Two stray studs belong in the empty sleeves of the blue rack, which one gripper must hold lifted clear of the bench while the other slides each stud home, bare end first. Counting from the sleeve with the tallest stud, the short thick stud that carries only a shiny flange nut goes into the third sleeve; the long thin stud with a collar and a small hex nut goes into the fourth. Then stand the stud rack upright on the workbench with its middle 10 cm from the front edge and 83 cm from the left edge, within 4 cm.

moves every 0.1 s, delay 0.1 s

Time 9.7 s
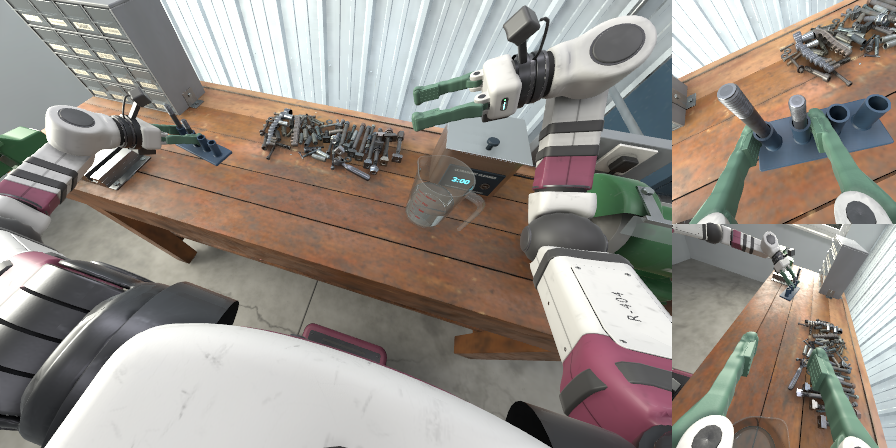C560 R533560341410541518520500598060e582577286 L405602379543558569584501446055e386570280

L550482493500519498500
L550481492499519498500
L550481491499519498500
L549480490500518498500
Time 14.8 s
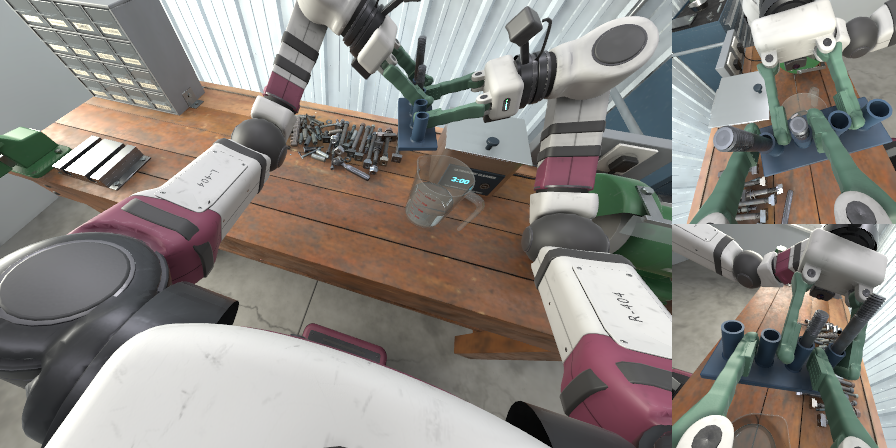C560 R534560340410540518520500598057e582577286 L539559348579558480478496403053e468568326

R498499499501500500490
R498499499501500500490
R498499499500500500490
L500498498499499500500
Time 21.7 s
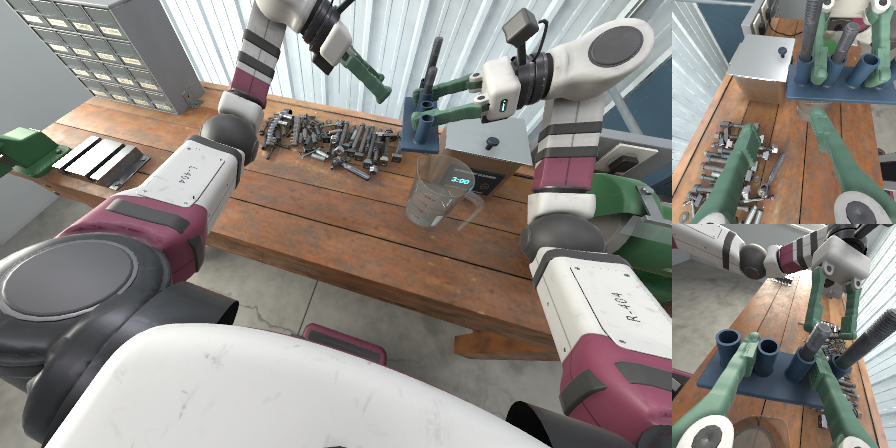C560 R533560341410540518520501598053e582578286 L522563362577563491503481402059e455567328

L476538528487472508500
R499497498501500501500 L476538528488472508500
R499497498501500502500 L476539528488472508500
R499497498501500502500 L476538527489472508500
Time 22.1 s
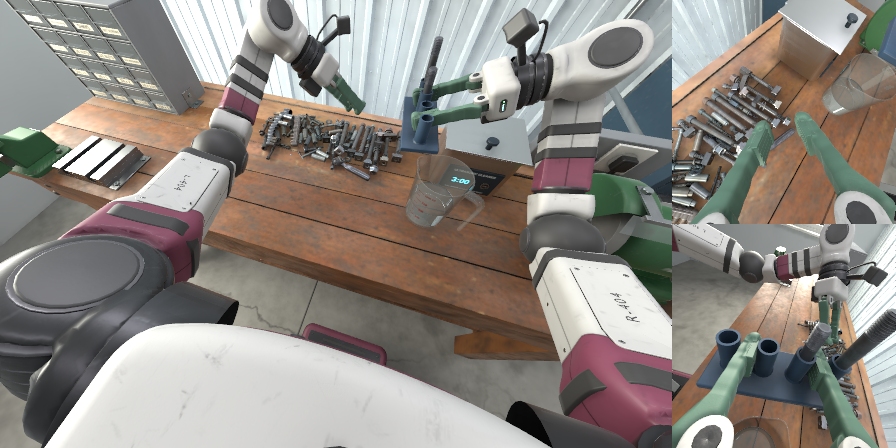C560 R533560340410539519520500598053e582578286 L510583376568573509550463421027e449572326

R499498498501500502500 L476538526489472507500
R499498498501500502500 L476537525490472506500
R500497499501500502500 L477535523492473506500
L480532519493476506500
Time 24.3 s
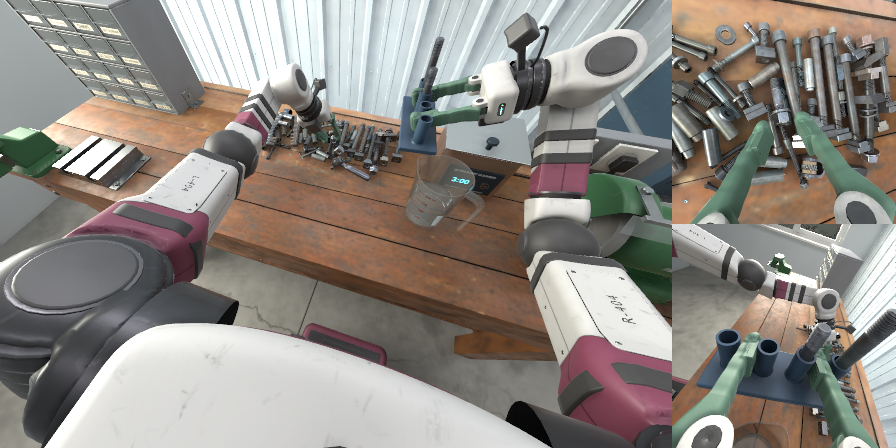C560 R533560340409536519520500598053e581580285 L497620398541587527591461485027e454572326

L502505501
L501503500
hold
hold
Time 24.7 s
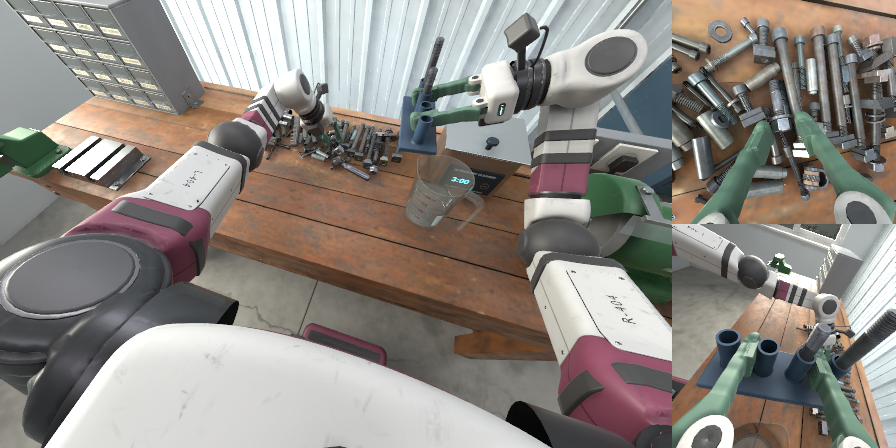C560 R533560340409536519520500598053e581580285 L498624399541587527591461486027e457569327

hold
L500499499500500499473
hold
L499499499500500500500
hold
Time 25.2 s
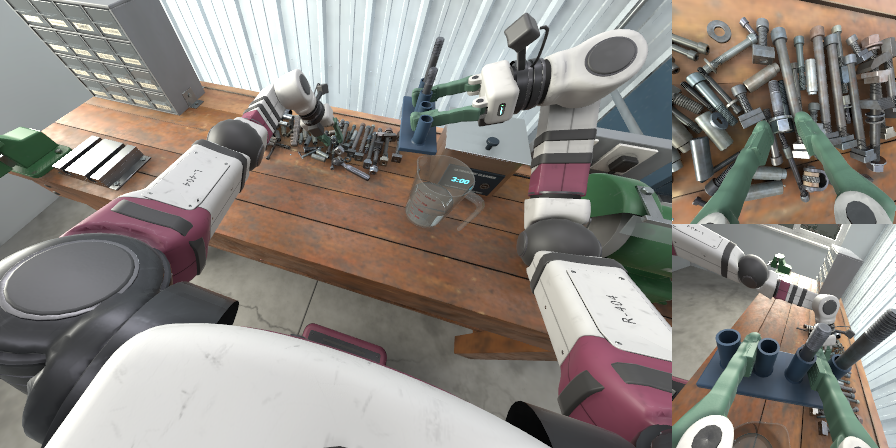C560 R533560340409536519520500598053e581580285 L498624399542587527591461486027e457569327

hold
hold
hold
hold
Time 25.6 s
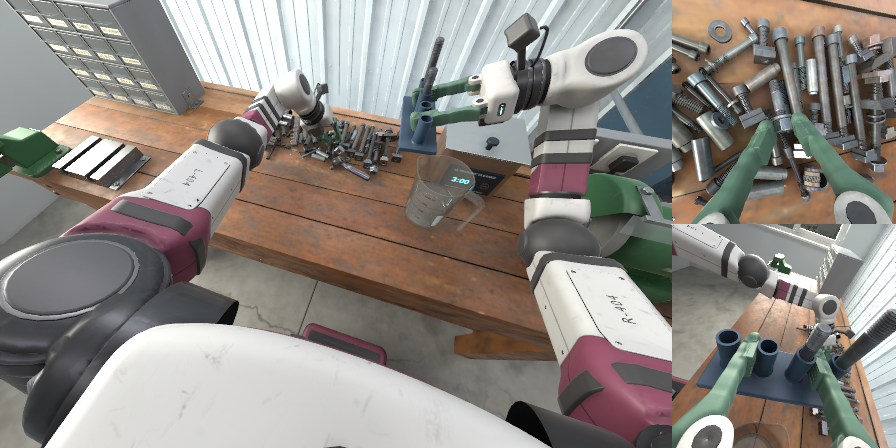C560 R533560340409536519520500598053e581580285 L498624399541587527591461486020e457569327

hold
hold
L500494498
L499488497
L498479496
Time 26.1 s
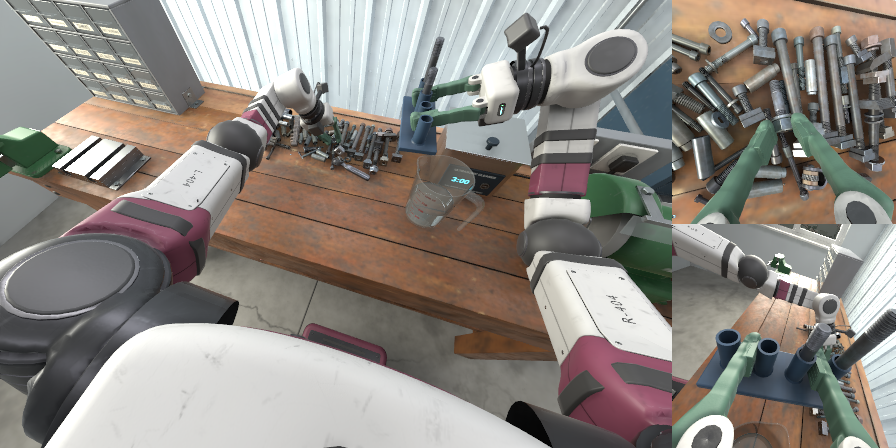C560 R533560340409536519520500598053e581580285 L498622399541587527591461486019e457569327

L497473495499500499500
L499470491497498498500
L503468487494495497500
L507468482490492495500
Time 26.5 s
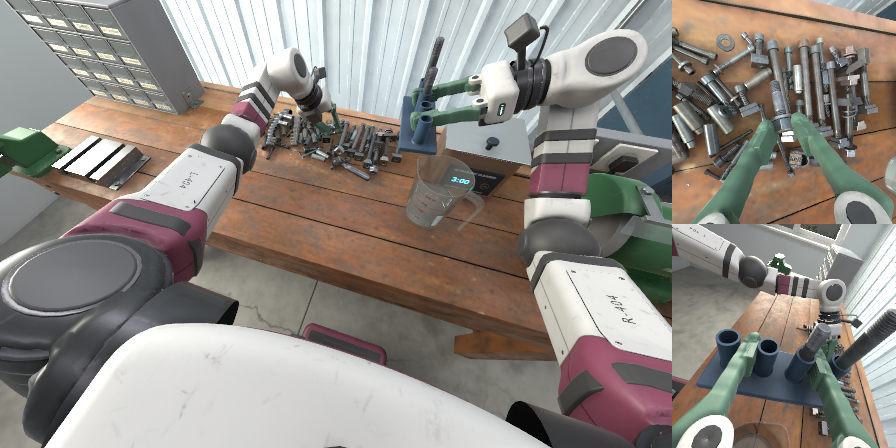C560 R533560340409536519520500598053e581580285 L498613397542587526591460488019e453571327

L511467478486489493500
R500497498 L514463473483486492500
L515459469482484491500
L515458468481483491500
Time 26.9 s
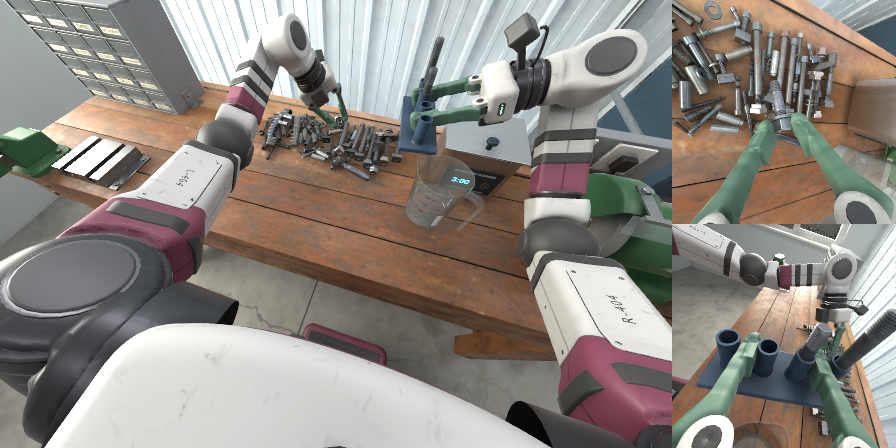C560 R533560340409536519520500598053e581579285 L503596387548587515585450516019e452569327

L515458468480483491500
L515458468481484491500
L514458468481484492500
L514458468481484492500
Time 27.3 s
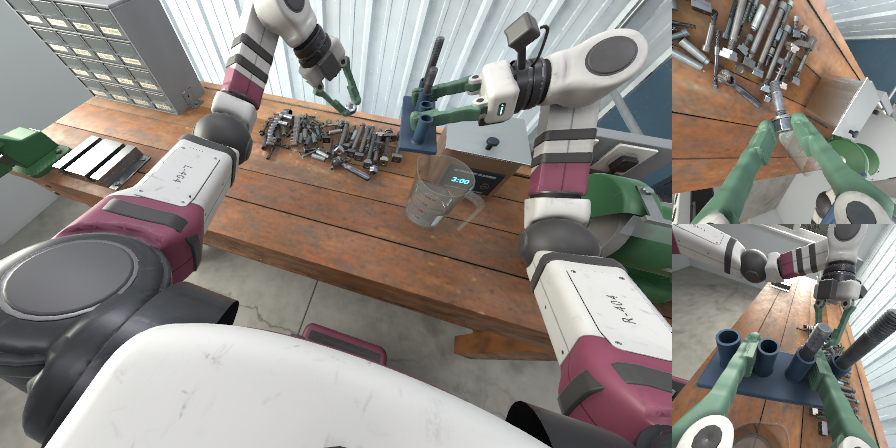C560 R533560340409536519520500598053e581579285 L509579373556583505570450550019e453566328

L514458467481484493500
L514459467481485493500
L515459468481485493500
L515459468481485493500
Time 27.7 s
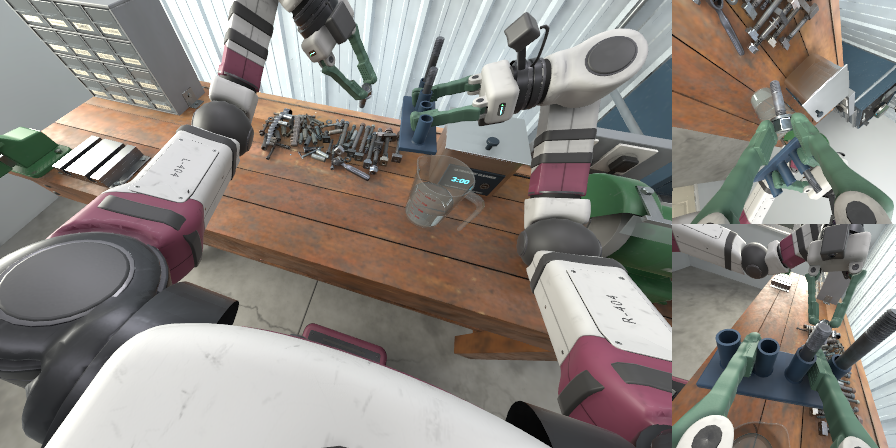C560 R533560340409536519520500598053e581579285 L515561360564577497550462578019e454562329

L515459467482486494500
L515460467482486494500
L515462468482487494500
L515467471484488495500
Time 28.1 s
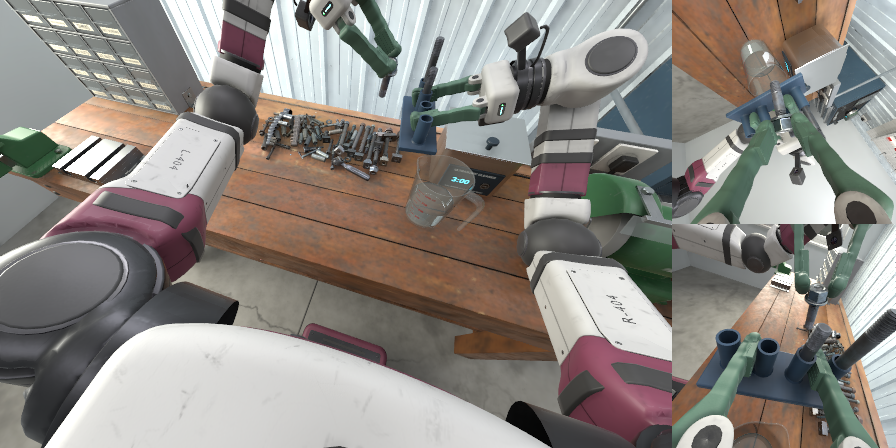C560 R533560340409536519520500598053e581579285 L522544346572569492528482594019e458557330

L517474475487490496500
L523483480490493497500
L527491484493495498500
L523496490
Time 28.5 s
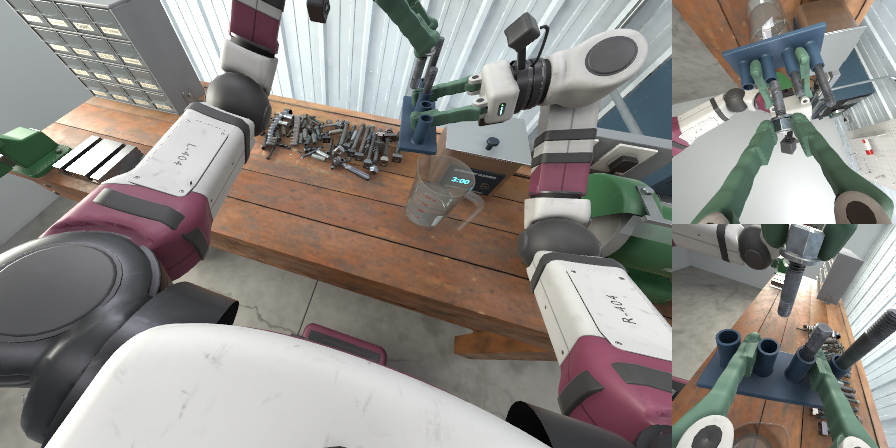C560 R533560340409536519520500598053e582579285 L531535337576564490515498599019e464552329

L515499494499499499500
L506500497
L500500498
hold
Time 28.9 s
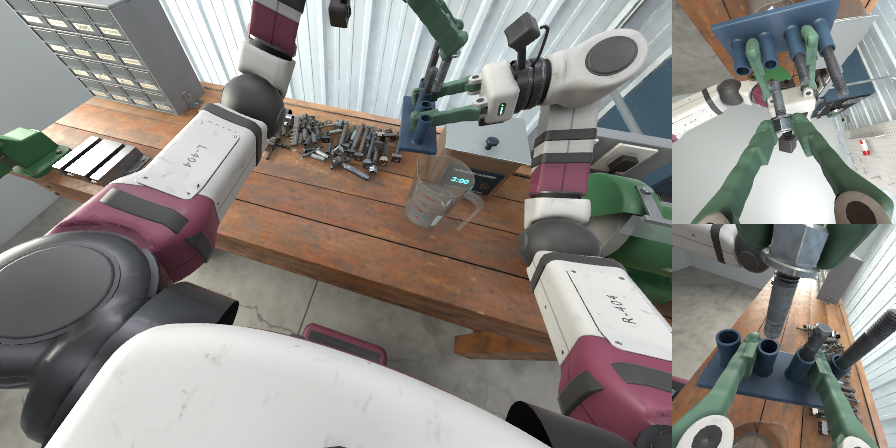C560 R533560340409536519520500598053e581579285 L537535335577563490513500599019e469552328

hold
hold
L499503499
L497508499501500501500
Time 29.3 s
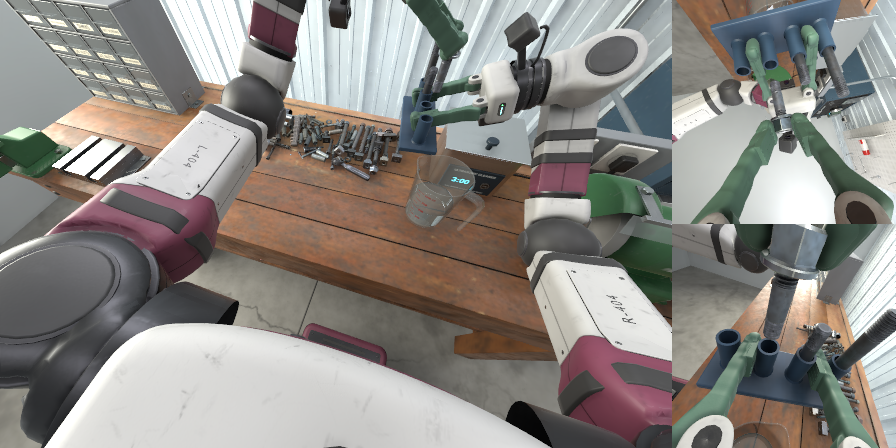C560 R533560340409536519520500598053e581579285 L537535335577563490513500599019e470553328

L496510499502500501500
L496510498
L497512498
L499512498
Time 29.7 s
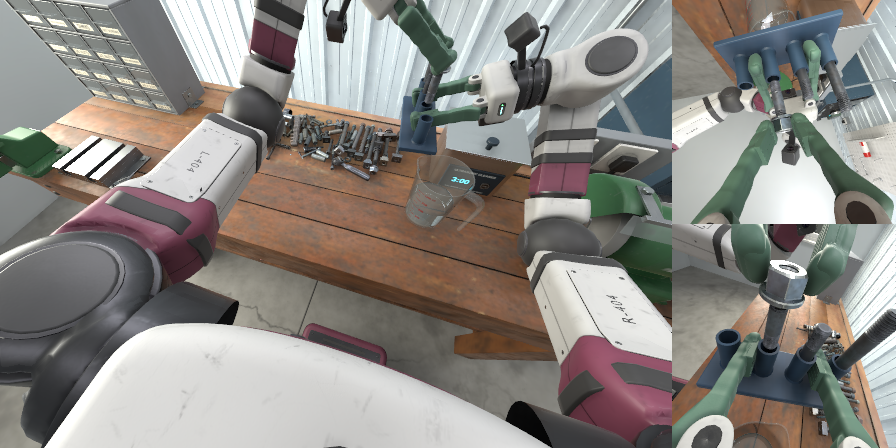C560 R533560340409536519520500598053e581579285 L535540335576564491513499599019e469556328

L500514499500500501500
L500515499
L499515498
L499512498
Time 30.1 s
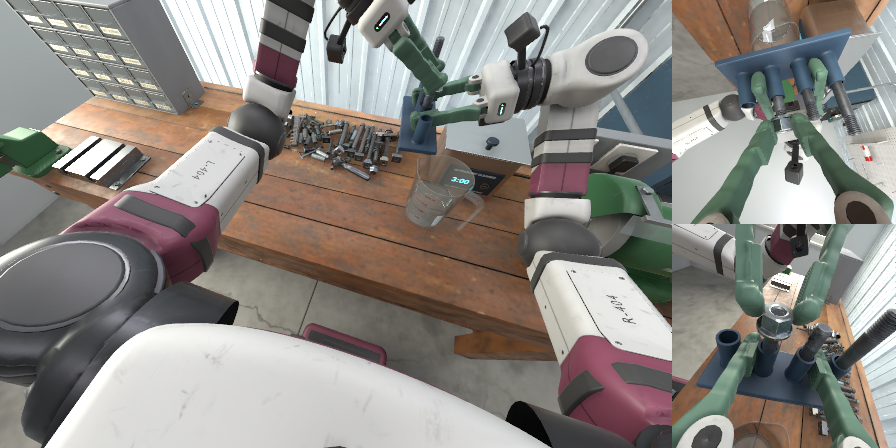C560 R533560340409536519520500598053e581579285 L535547335576565491513499599019e468562327

L499508498
L499505498500500500511
hold
hold
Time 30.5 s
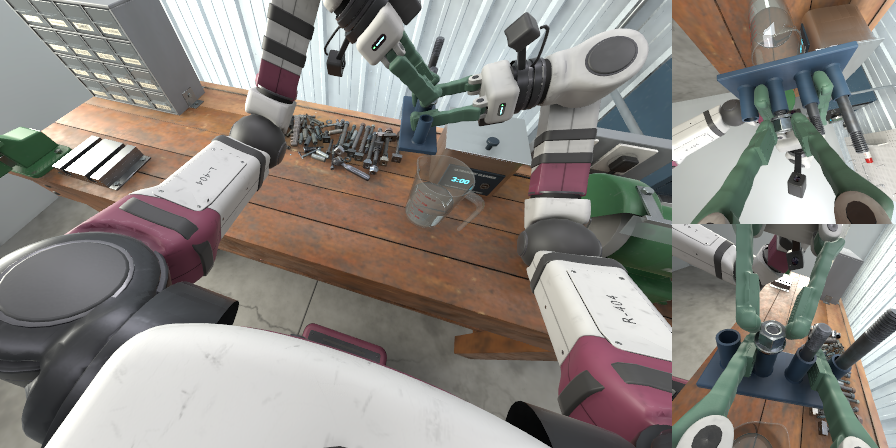C560 R533560340409536519520500598053e581579285 L535550335576564491513499599019e468566326

hold
hold
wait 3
L490496500501501500500
L479493502
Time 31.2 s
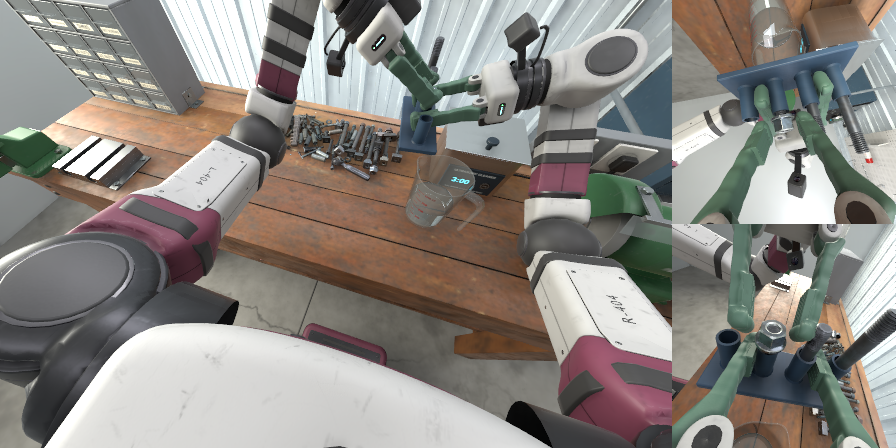C560 R533560340409536519520500598053e581579285 L535550335576565491513499599030e468566326

L471495506503503501500
L469502510505506502500
L475515513508509503500
L484527516512512504500
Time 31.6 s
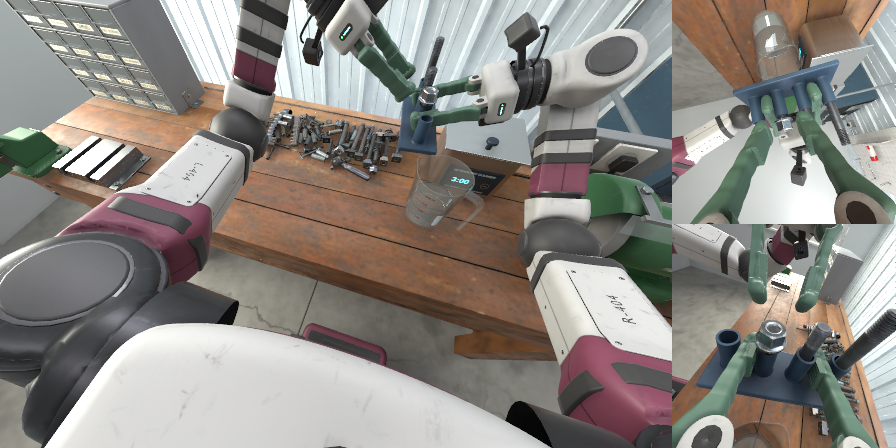C560 R533560340409536519520500598053e582579285 L525549338574566490518495598030e459564328

L489535520514515505500
L489538523515516505500
L489538523516517505500
L488538523517517506490
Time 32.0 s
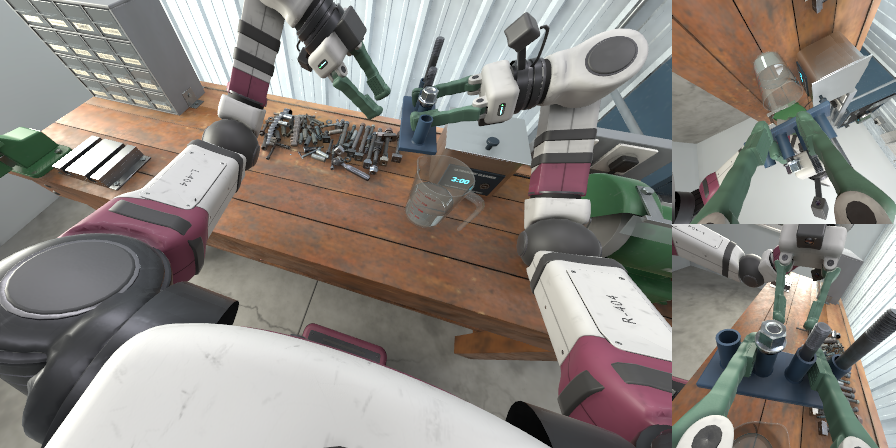C560 R533560340409536519520500598053e581579285 L518564347568573488539478589030e455570327

L488539523517517507500
L488539522516518507500
L488540521516518509500
L487540520516519511500
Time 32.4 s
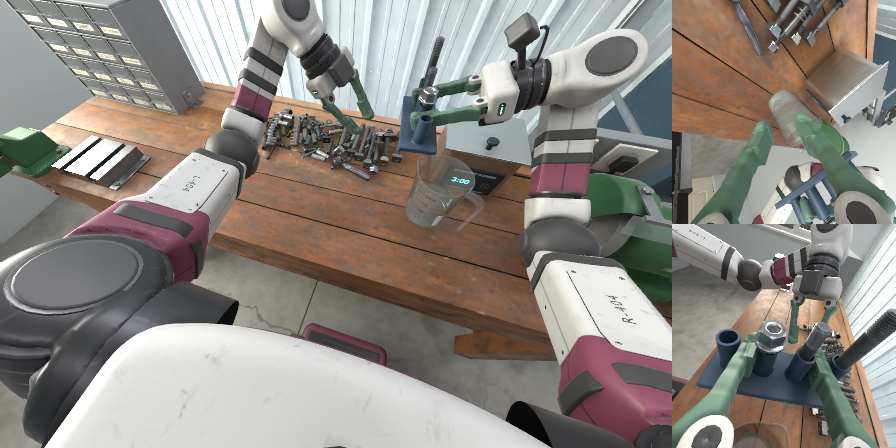C560 R533560340409536519521500598053e582580285 L513581358557581489564464568023e454573326

L485539518515520513500
L484538516514521515500
L482537514513523518500
L481534511511523519500
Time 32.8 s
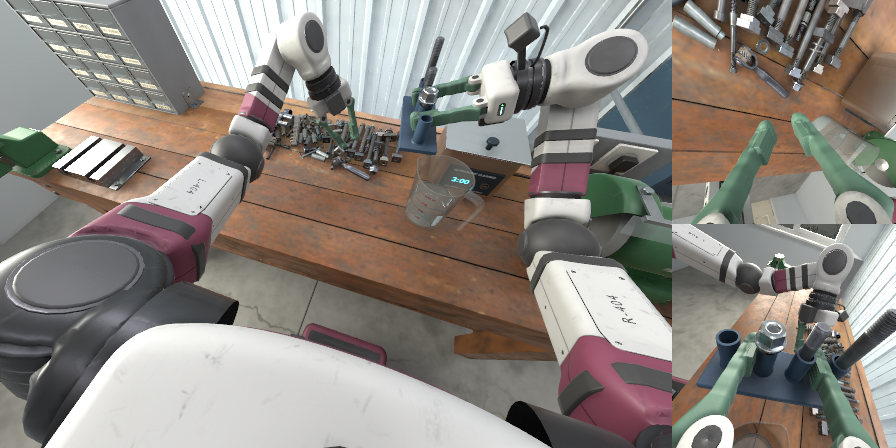C560 R533560340409536519520500598053e581579285 L507599366538592493587467538020e457575325

L483528508508520518500
L484523505506517517500
L487521503504513514500
L491520501502509510500
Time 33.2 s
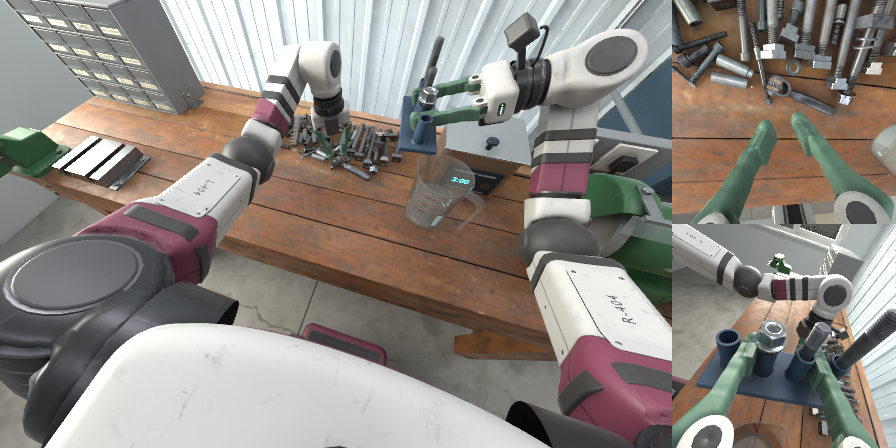C560 R533560340409536519520500598053e581579285 L500612371513599496599487509020e461575325

L495515500501505505500
L498509500501502502500
L499504499
hold
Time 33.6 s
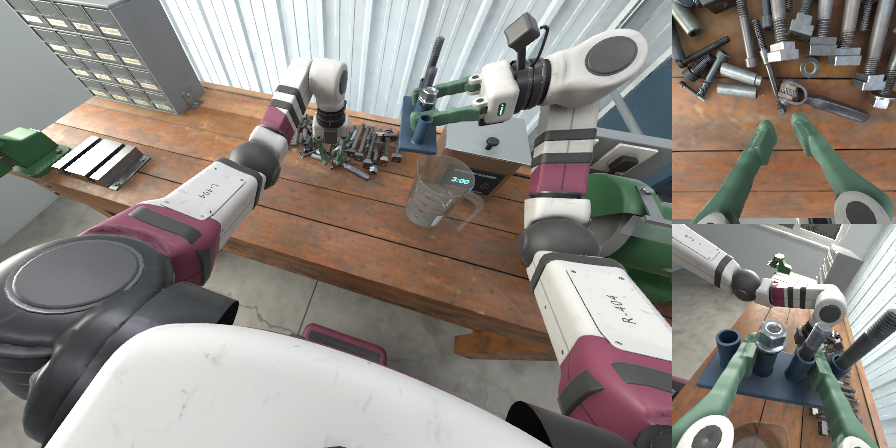C560 R533560340409536519520500598053e581579285 L497620372500600498600500496020e463577324

hold
hold
hold
L500504499
L500509499
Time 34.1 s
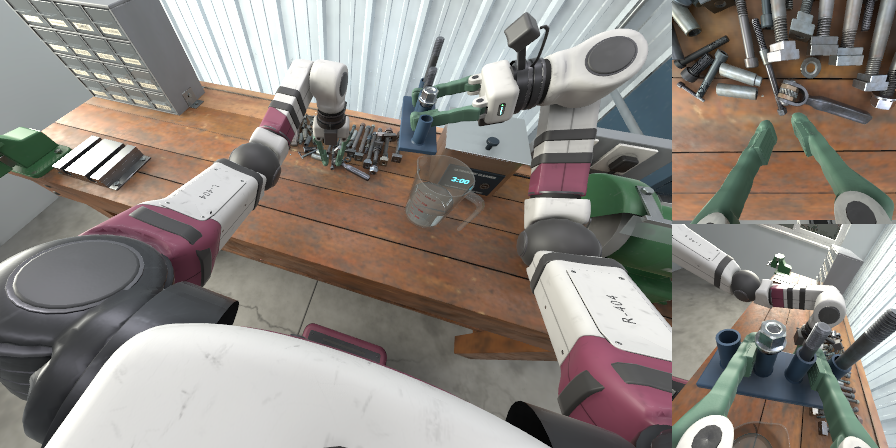C560 R533560340409536519520500598053e581579285 L497621372500600498600500496020e463577323

L500513500
L499514500
L499512499
L499509499501500500500
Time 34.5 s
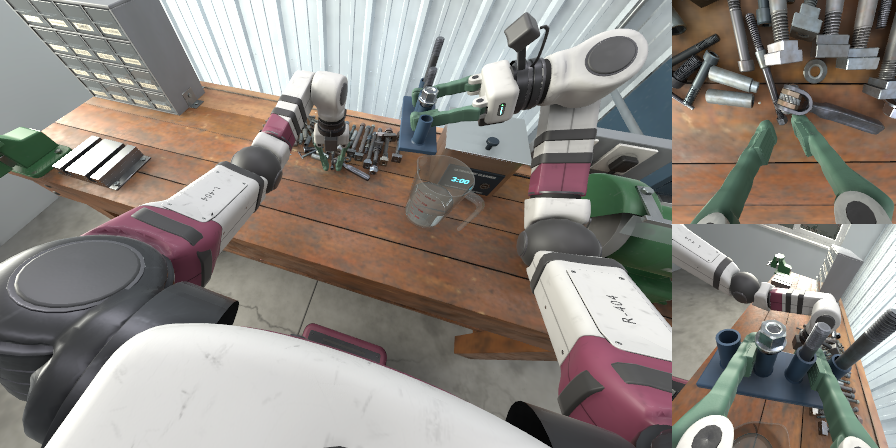C560 R533560340409536519520500598053e581579285 L497627372500600498600500496020e464579323

L500505500
L500502500
L500501499500500500490
L500501499500500500490
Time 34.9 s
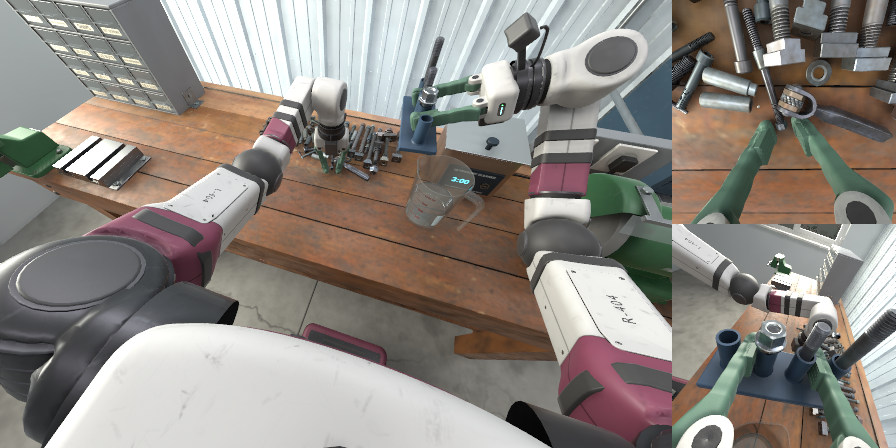C560 R533560340409536519520500598053e581580285 L497629372500600499600500496020e464580323

L500501499500500500490
hold
L500501499500500500483
hold
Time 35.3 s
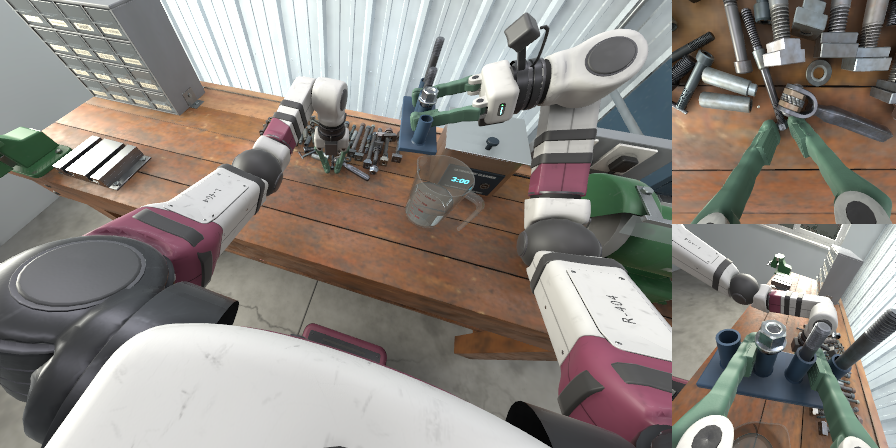C560 R533560340409536519520500598053e581580285 L497629372500600499600500496012e464580322

hold
hold
hold
hold
hold
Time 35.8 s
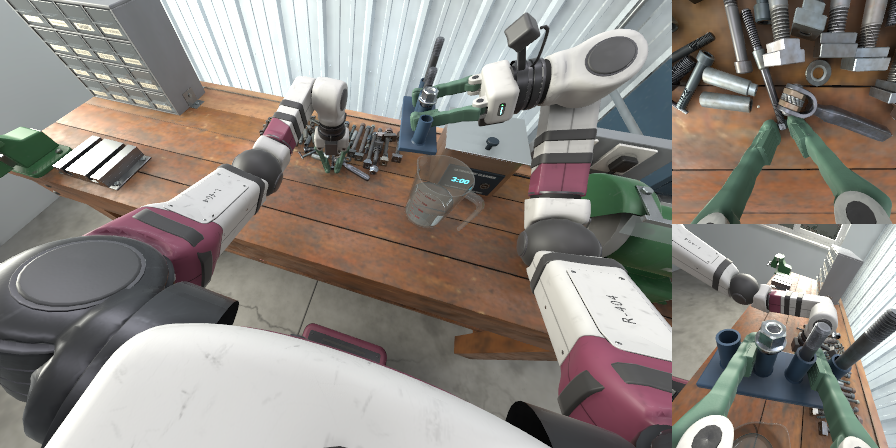C560 R533560340409536519520500598053e582580285 L497628372500600499600500496010e464580323

hold
hold
hold
L499505496
L499505493
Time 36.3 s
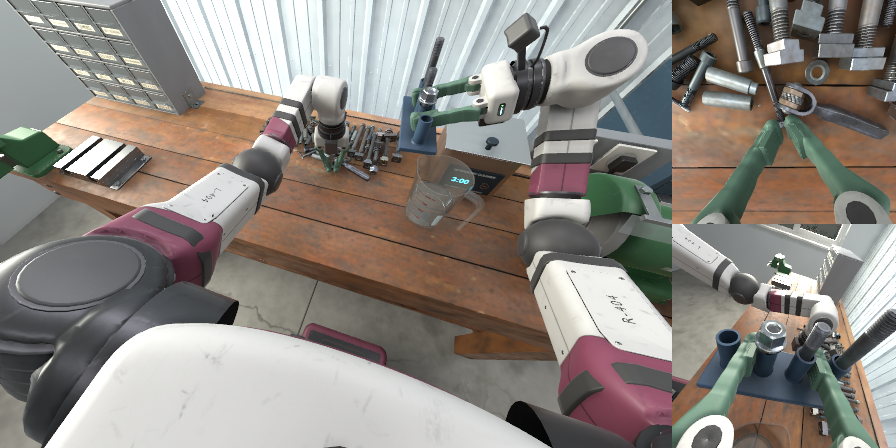C560 R533560340409536519520500598053e582580286 L497628373500600500600500496005e464580323

L498506486
L497508480
R500500500 L500500501500500500500
hold
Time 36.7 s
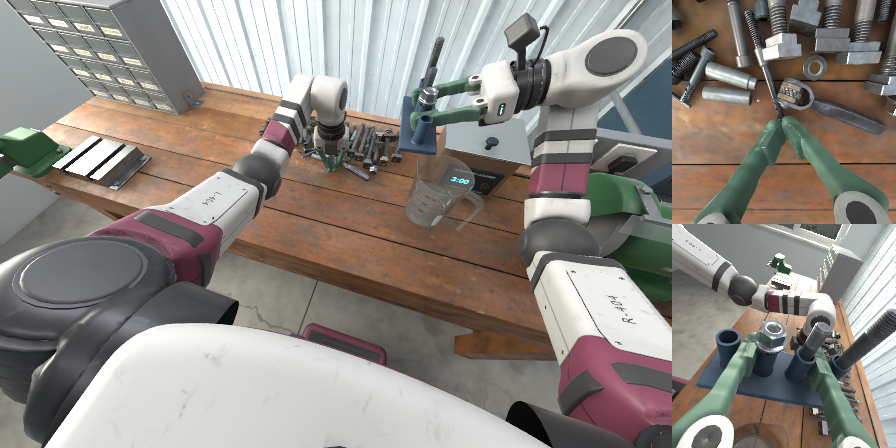C560 R533560340409536519520500598053e582580286 L497627371500600501600500496000e463582322

hold
hold
L499500498
L499500498500500500520
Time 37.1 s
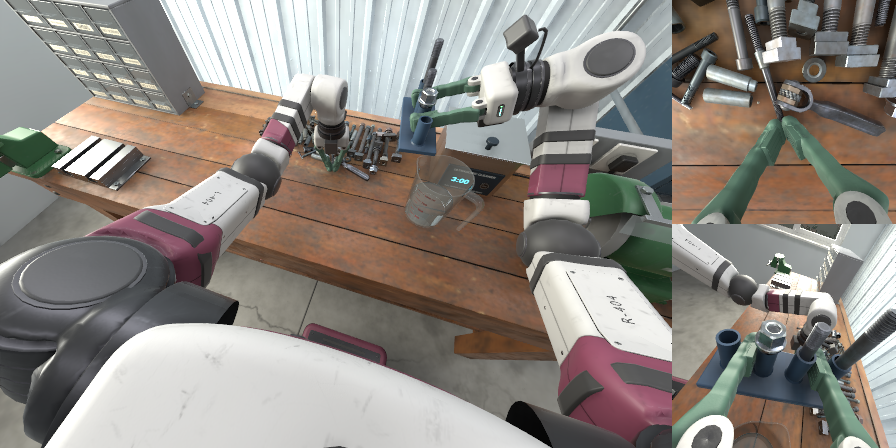C560 R533561340409536519520500598053e581580285 L497627372500600501600500496000e463582322

L499499499499500500500
hold
L500498499499500500500
L500497498498500500500
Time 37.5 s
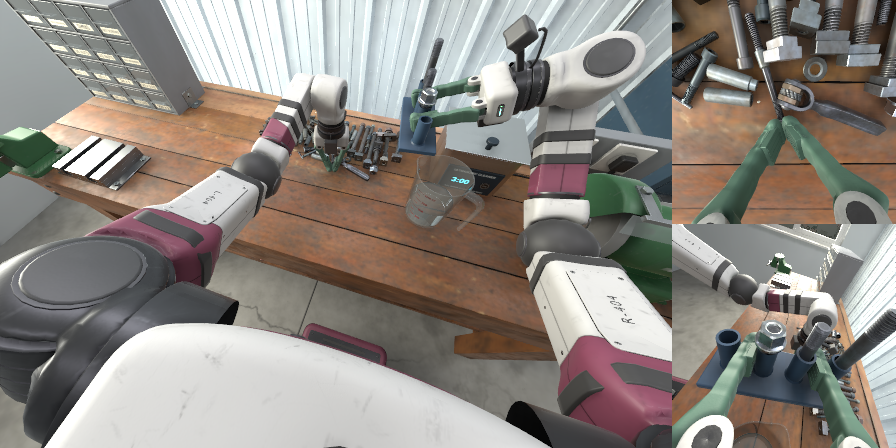C560 R533561340409536519520500598053e581580285 L497627371500600500600500496001e463581322

L500496498
L499497499499499500500
hold
L500498499500500500500
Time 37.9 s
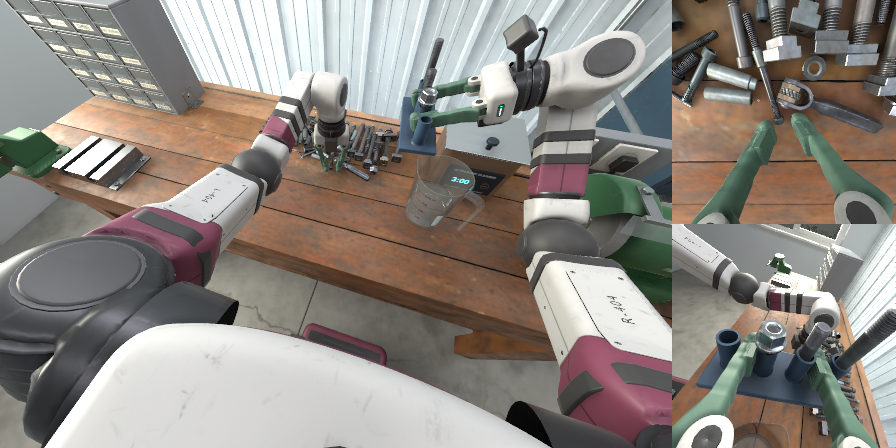C560 R533561340409536519520500598053e581580285 L497626371500600498600500497020e463580322

hold
hold
L499501499
L498503500
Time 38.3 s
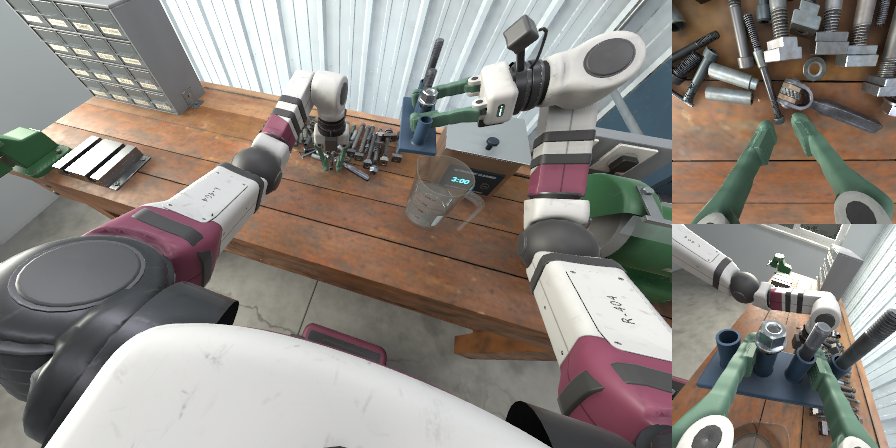C560 R533561340409536519520500598053e581580285 L497625371500600498600500497020e464579323

L497504500500501500500
L497504501
L498505500
L499505499
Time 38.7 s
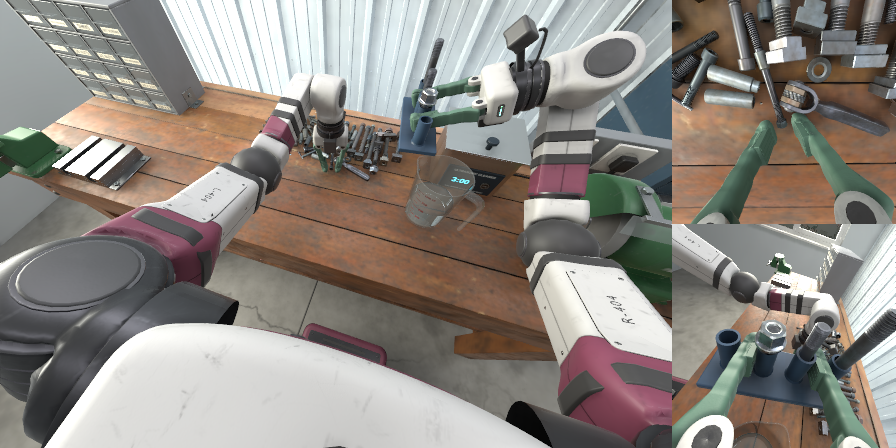C560 R533561340409536519520500598053e581580285 L496627372500600498600500496020e463579323

L500504499
L500503499
hold
L500503499500500500500
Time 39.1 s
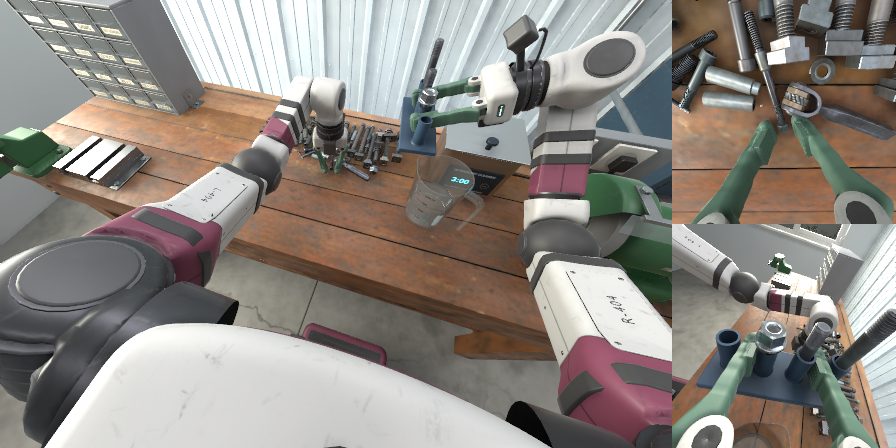C560 R533561340409536519520500598053e581580285 L496629372500600498600500496020e463580323

hold
L500503499500500500490
hold
hold
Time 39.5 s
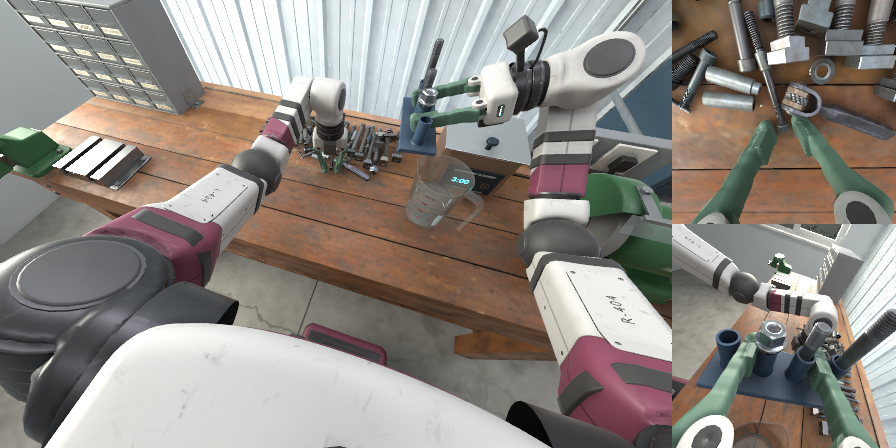C560 R533561340409536519520500598053e581580285 L496629372500600499600500496020e463580323

hold
hold
L500502499500500500497
hold
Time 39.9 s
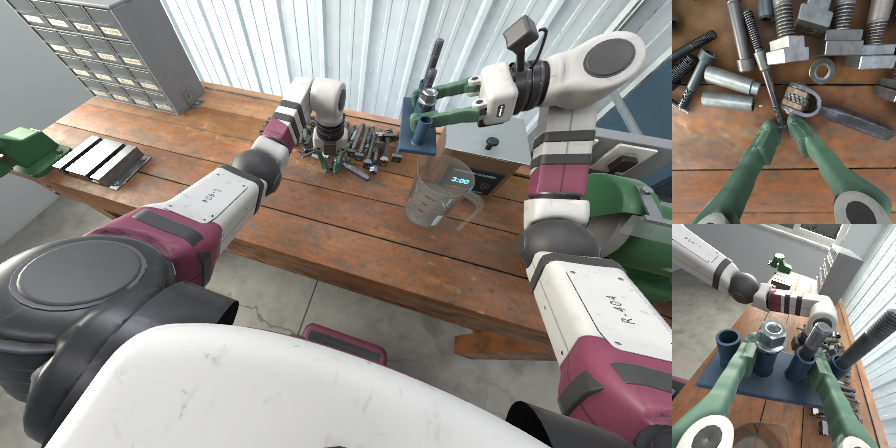C560 R533561340409536519520500598053e581580285 L496629372500600499600500496011e463580323

hold
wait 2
L499501497
L499501495
L498500489
